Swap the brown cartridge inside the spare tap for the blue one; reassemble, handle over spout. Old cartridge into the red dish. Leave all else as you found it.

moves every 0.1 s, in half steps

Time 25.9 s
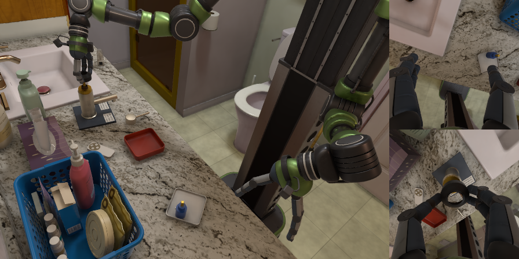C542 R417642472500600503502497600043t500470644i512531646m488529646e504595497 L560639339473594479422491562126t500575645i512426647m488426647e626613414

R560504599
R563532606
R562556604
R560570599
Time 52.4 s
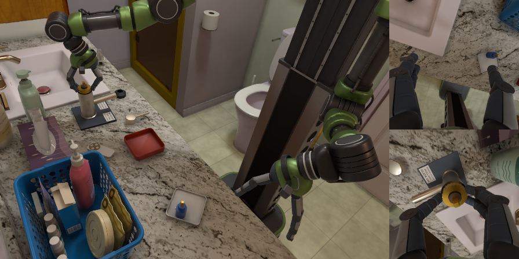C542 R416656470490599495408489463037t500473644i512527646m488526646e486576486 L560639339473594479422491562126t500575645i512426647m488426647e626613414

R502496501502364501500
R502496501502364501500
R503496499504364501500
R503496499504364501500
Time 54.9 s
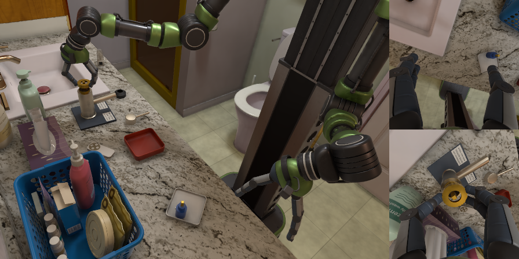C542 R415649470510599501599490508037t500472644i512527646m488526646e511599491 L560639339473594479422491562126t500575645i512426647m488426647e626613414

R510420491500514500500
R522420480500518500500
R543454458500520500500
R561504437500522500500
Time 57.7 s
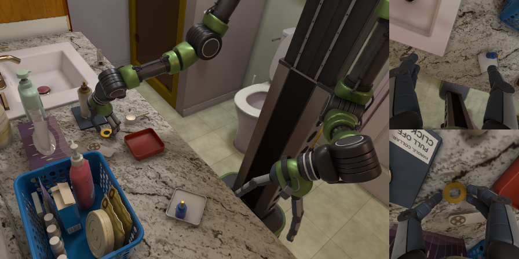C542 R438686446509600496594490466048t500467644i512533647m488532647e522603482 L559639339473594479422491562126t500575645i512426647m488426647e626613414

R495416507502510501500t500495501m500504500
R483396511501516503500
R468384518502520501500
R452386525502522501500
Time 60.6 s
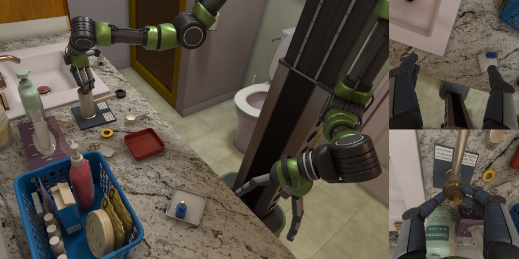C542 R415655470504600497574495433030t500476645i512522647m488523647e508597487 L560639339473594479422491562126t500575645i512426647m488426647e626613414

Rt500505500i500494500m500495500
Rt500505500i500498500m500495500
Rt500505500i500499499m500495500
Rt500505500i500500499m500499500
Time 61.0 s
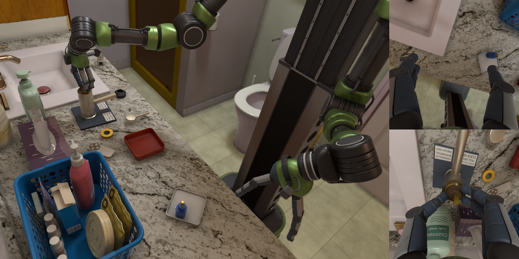C542 R415654470504600496574495433023t500481645i512521647m488520647e508597487 L560639339473594479422491562126t500575645i512426647m488426647e626613414

Rt500505500
Rt500505500m500500499
Rt500501500m500498499
Rt500508496i500493498m500491497
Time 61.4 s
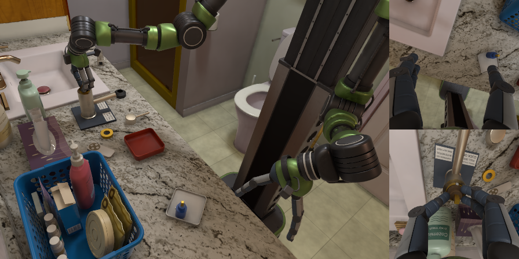C542 R414654470504600497574495433019t500484646i512521646m488520647e508597487 L560639339473594479422491562126t500575645i512426647m488426647e626613414

R504500499t500516492i500487496m500484495
R504494499t500522489i500482494m500481493
R504484499i500485494
R504478499t500522489i500485494m500486495
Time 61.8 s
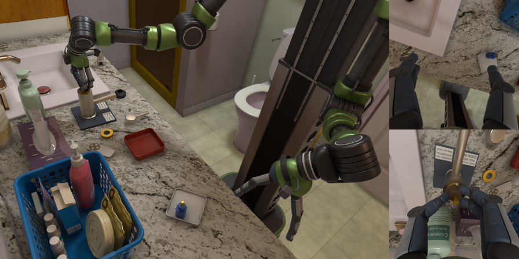C542 R414654470504600497574495433014t500484645i512516645m488513645e508597487 L559639339473594479422491562126t500575645i512426647m488426647e626613414

R504472499m500487495
R507472498
Ri500484494m500486494
R504486499
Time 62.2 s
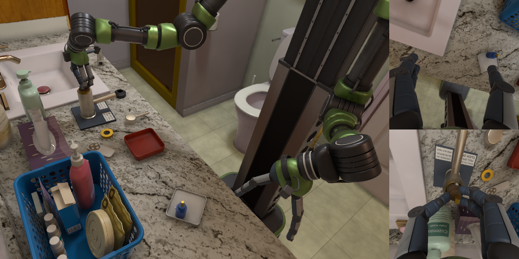C542 R415652470504600496574495433012t500486644i512517646m488514646e509597487 L560639339473594479422491562126t500575645i512426647m488426647e626613414

hold
hold
R502484501
R502476501
hold
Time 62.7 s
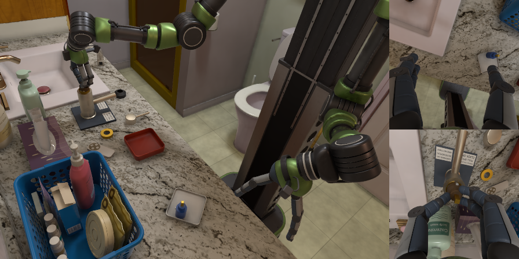C542 R414650470504600496574495433012t500486644i512517646m488514646e509597487 L559639339473594479422491562126t500575645i512426647m488426647e626613414

Rt500520491i500483493
hold
R504486501
hold
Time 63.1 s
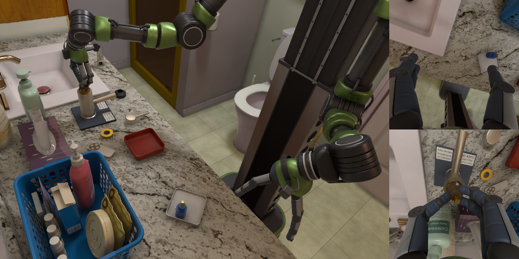C542 R414649470504600496574495433012t500486644i512517646m488514646e508597487 L559639339473594479422491562126t500575645i512426647m488426647e626613414

hold
hold
R504480499
R504466499
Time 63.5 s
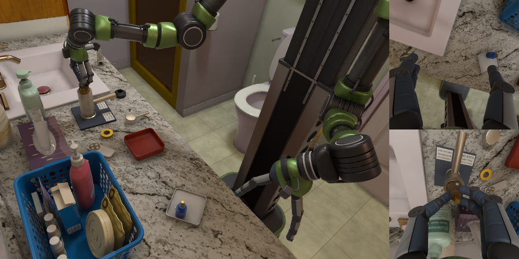C542 R414648470504600496574495433012t500486644i512517646m488514646e508597487 L559639339473594479422491562126t500575645i512426647m488426647e626613414

R505450498500496500500
R513446494500490500500
R537454480500478500500
R567472463501468498500
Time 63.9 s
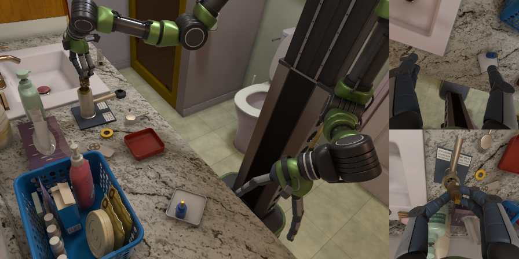C542 R418640468504600497579495439012t500486644i512517646m488514646e509597487 L560639339473594479422491562126t500575645i512426647m488426647e626613414

R592494446501460498500
R606508439500456500500t500519491i500482492
R611526436500454500500
R608540437498454499500
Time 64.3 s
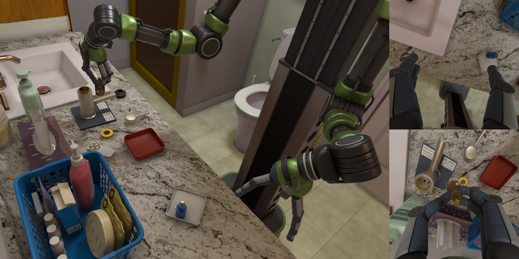C542 R435642458504600498592496461012t500486644i512517646m488514645e523605487 L560639339473594479422491562126t500575645i512426647m488426647e626613414

R606556439499454497500
R600564441498456499500
R599568440500456500500
R598568442500456500500
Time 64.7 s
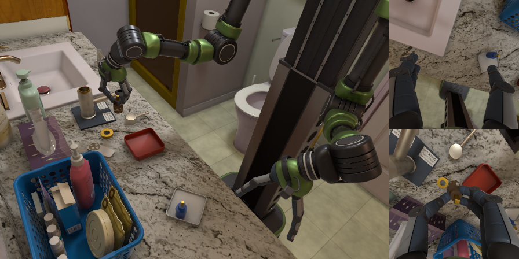C542 R452653448505600500599495487012t500486644i512517646m488514645e538610490 L560639339473594479422491562126t500575645i512426647m488426647e626613414

R600568443500456500500
R597566444498456499500
R592564446498458499500
R584558452498462499500
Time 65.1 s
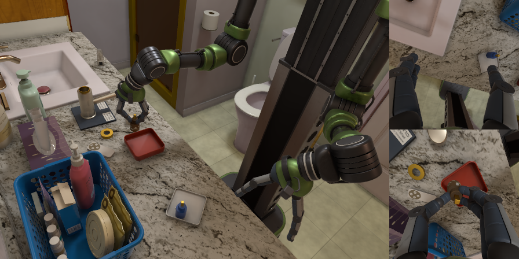C542 R468664438505600501599495512012t500486644i512517646m488514645e548612494 L560639339473594479422491562126t500575645i512426647m488426647e626613414

R567546463498470499500
R548530475498480499500
R526516486498488499500
hold
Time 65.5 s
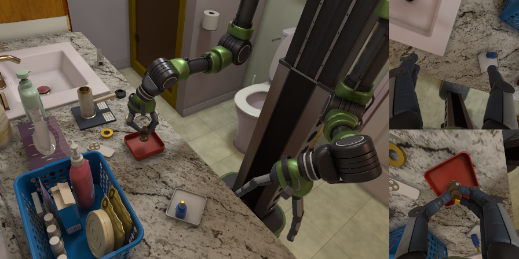C542 R476669433505600501597495524012t500486644i512517646m488514645e553613497 L560639339473594479422491562126t500575645i512426647m488426647e626613414

hold
hold
hold
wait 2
R500514500503500499500
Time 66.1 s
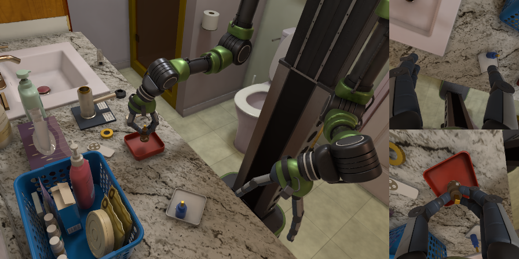C542 R476670433505600501597495525012t500486644i512517646m488514645e553613497 L560639339473594479422491562126t500575645i512426647m488426647e626613414

R501530498505500498500
R501542498505500498500
R501544498
R500536500
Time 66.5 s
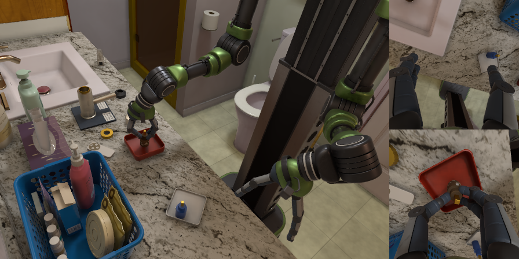C542 R476677433506600504597493524012t500486644i512517646m488514645e551613495 L560639339473594479422491562126t500575645i512426647m488426647e626613414

R502528501
hold
R501506503
R501504503
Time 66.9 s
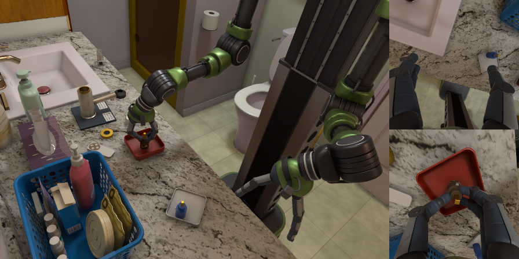C542 R476679433506600503597493524012t500486644i512517646m488514645e551613495 L560639339473594479422491562126t500575645i512426647m488426647e626613414

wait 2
Rt500510496i500490496m500493497
R501502503t500499500i500499500m500499500
R501500503t500498500i500501500m500501500
R501496503t500497500i500502500m500502500
R501486503t500497500i500504500m500504500
R502470501t500491500i500508500m500509500
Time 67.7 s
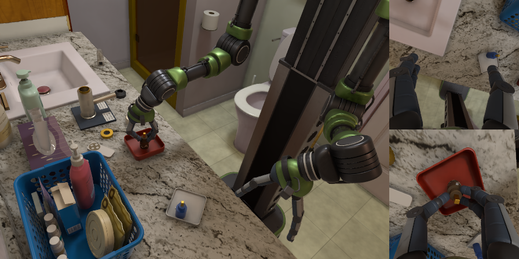C542 R475678433506600504597493524018t500483644i512520646m488517646e551613495 L560639339473594479422491562126t500575645i512426647m488426647e626613413

R504444499500498500500t500486501i500512501m500513501
R508426490500494500500t500488501i500508501
R525436462500484500500
R541458428500478500500i500501500
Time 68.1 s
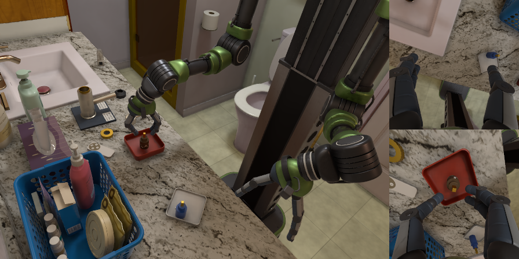C542 R477668431506600504596493528041t500470645i512529647m488528646e551613495 L560639339473594479422491562126t500575645i512426647m488426647e626613414

R555482403500474500500
R559496392498472499500
R560502388498472499500
R560504388498472499500
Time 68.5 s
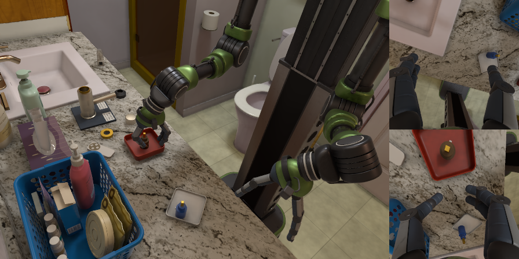C542 R486667413505600505590493543043t500470645i512529647m488529646e549612489 L560639339473594479422491562126t500575645i512426647m488426647e626613414

R562502389497474501500
R562504389498474499500
R562504389496474499500
R562504389496474499500
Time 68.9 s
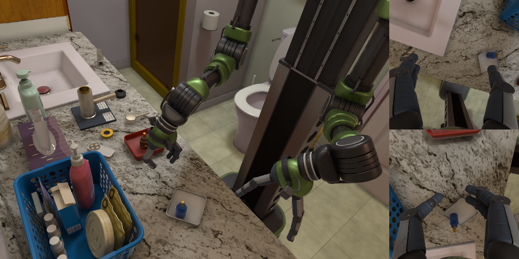C542 R496667394504600505582494556043t500469645i512530647m488529646e547609479 L560639339473594479422491562126t500575645i512426647m488426647e626613414

R561502390496474499500
R561502392497474501500
R556502399497474501500
R550502410497478501500
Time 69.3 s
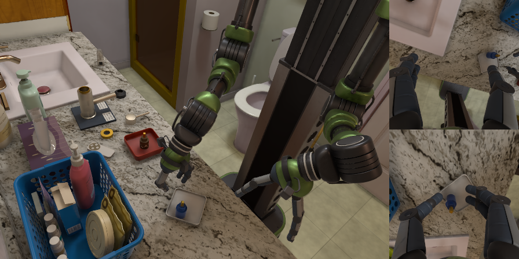C542 R507668375503600505573494568043t500469645i512530647m488529646e546605466 L560639339473594479422491562126t500575645i512426647m488426647e626613414

R538500431498482499500
R529500451498488499500
R516498474
R508498490
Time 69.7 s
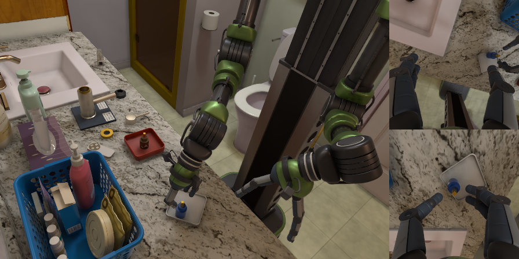C542 R512669365503600504567495574043t500469645i512530647m488529646e546601458 L560639339473594479422491562126t500575645i512426647m488426647e626613414

hold
hold
hold
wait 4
R498498506
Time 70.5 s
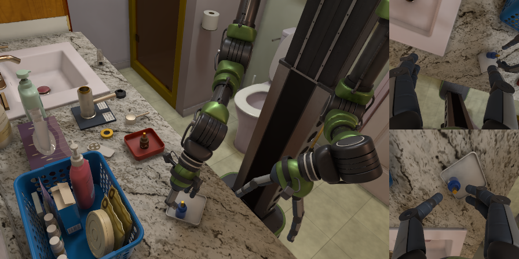C542 R512669364503600504567495574043t500469645i512530647m488529646e546601458 L560639339473594479422491562126t500575645i512426647m488426647e626613414

hold
hold
hold
R501500503
hold
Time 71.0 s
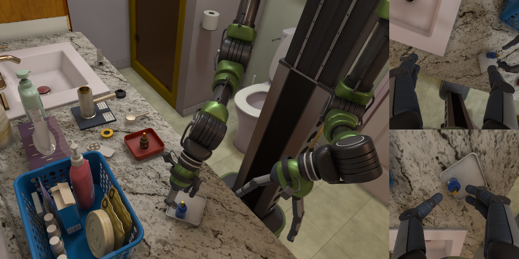C542 R512669365503600504567495574043t500469645i512530647m488529646e546601458 L560639339473594479422491562126t500575645i512426647m488426647e626613414

hold
R504508501t500505500i500495500m500495500
R506520500
R506536500i500495500
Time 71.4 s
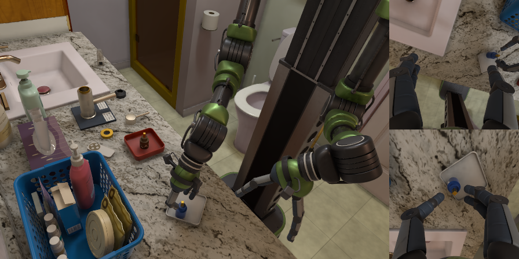C542 R513671364503600504567495574035t500473645i512526647m488526646e546601458 L560639339473594479422491562126t500575645i512426647m488426647e626613414

R504546501t500505500i500495500m500495500
R501544503t500505500i500495500m500495500
R501538504i500495500
R502522505t500505500i500495500m500495500
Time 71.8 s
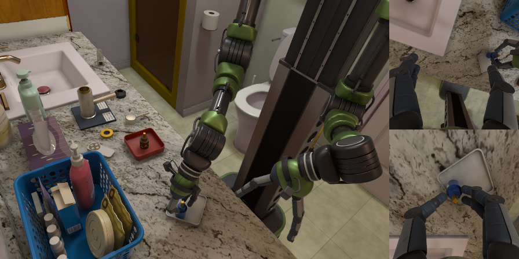C542 R513678364503600504567495574025t500478645i512521647m488521646e546600456 L560639339473594479422491562126t500575645i512426647m488426647e626613414

R501510504t500504500i500495500m500495500
Rt500504500i500495500m500495500
Rt500505500i500495500m500495500
Rt500499500i500499500m500498500
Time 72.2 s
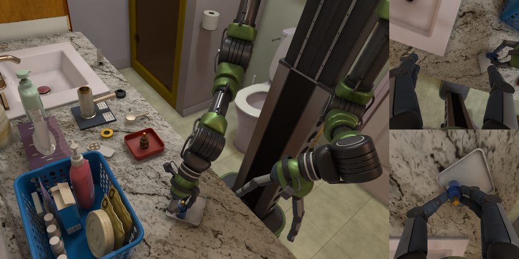C542 R513679364503600504567495574018t500482646i512518647m488517647e546600456 L560639339473594479422491562126t500575645i512426647m488426647e626613414

R501498503t500505498i500495498m500497498
R499486502t500510496i500491497m500493497
R498470506500502500500t500514494i500488495m500490496
R486452516500516500500
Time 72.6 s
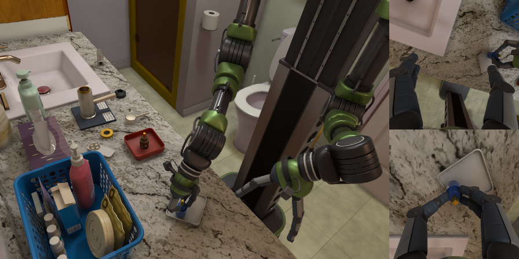C542 R513676365503600504567495574016t500483644i512517647m488516646e546600456 L560639339473594479422491562126t500575645i512426647m488426647e626613414

R472444536500530500500
R452448557500542500500
R437458573500546500500i500487495m500493498
R427470584500546500500
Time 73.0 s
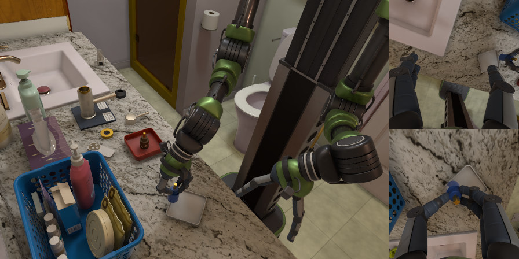C542 R504668374504600503583495556014t500485644i512517647m488514646e546603462 L560639339472594479422491562126t500575645i512426647m488426647e626613414

R423472587500546500500
R423474587500548500500
R423474587500548500500
R423474587500548500500
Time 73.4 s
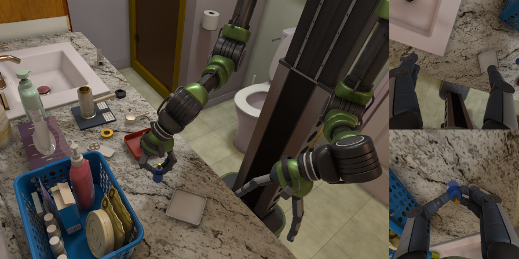C542 R491664388505600501595495531014t500485644i512517647m488514646e544606470 L560639339473594479422491562126t500575645i512426647m488426647e626613414

R423472587502546501500
R423472587502546501500
R423474587502548501500
R423474587500548500500
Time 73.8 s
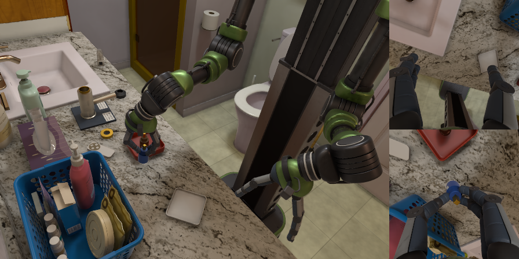C542 R478660402505600500600495504014t500485644i512517647m488514646e541607475 L560639339473594479422491562126t500575645i512426647m488426647e626613414

R423472587500548500500
R423472587502546501500
R423472587502546501500
R424474585502546501500
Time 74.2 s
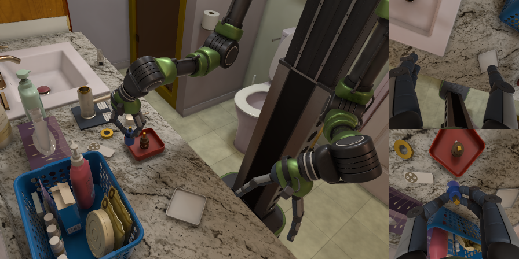C542 R465655417505600499597494476014t500485644i512517647m488514646e537607477 L560639339473594479422491562126t500575645i512426647m488426647e626613414

R423472587500548500500
R424474585500548500500
R423474587502548501500
R423474587502546501500
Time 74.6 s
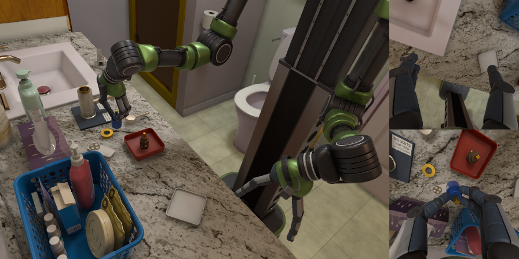C542 R451651431505600497586494450014t500485644i512517647m488514646e531606479 L560639339473594479422491562126t500575645i512426647m488426647e626613414

R423472587502546501500
R426472586500548500500
R426472586500548500500
R424472585502548501500
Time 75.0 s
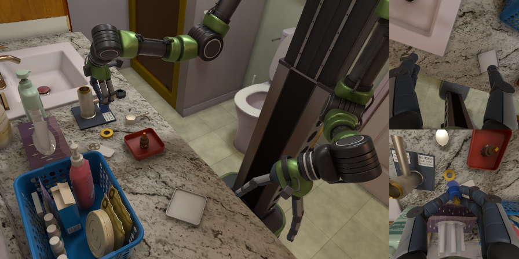C542 R438646445504600496569494428014t500485644i512517647m488514646e522603480 L560639339473594479422491562126t500575645i512426647m488426647e626613414

R423472587502546501500
R423472587502546501500
R426474586499546502500
R429482583499546502500
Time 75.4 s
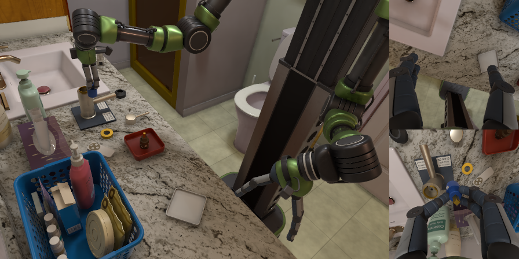C542 R425642460503600495547494412014t500485644i512517647m488514646e512597481 L560639339473594479422491562126t500575645i512426647m488426647e626613414

R433492578500544500500
R447504564502538501500
R462512546502528501500
R480510525
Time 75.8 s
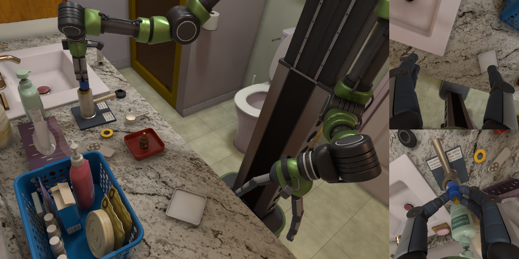C542 R415643470502600495528495404014t500485644i512517647m488514646e502591483 L560639339473594479422491562126t500575645i512426647m488426647e626613414

hold
R501500503500502500500
R504498501
Rm500494498
hold
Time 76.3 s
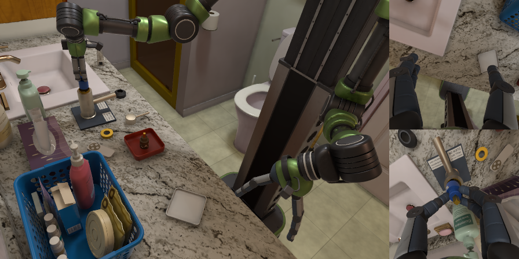C542 R415644471502600495526495404014t500485644i512517647m488514646e501590484 L560639339473594479422491562126t500575645i512426647m488426647e626613414

hold
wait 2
R503498497
hold
hold
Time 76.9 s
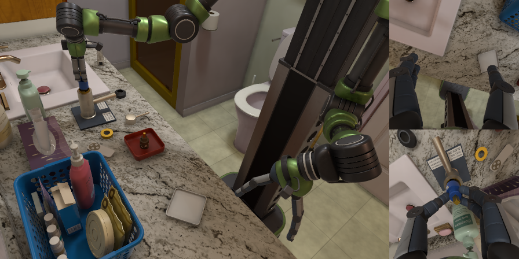C542 R415644470502600495526495404014t500485644i512517647m488514646e501590483 L560639339473594479422491562126t500575645i512426647m488426647e626613414

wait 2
R503502499496500499500
R503508499493500495500
R503516499
R502520501496502499500
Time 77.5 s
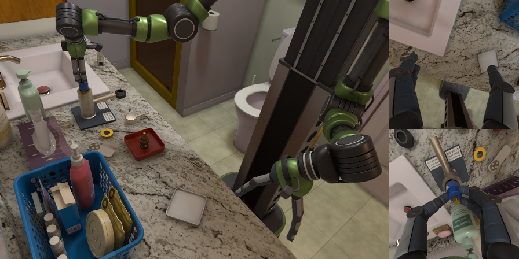C542 R415645470503600492526492404014t500485644i512517647m488514646e500590484 L560639339473594479422491562126t500575645i512426647m488426647e626613414

R502520501498510499500
R503518499500522500500
R503514499500532500500
R504512499500540500500
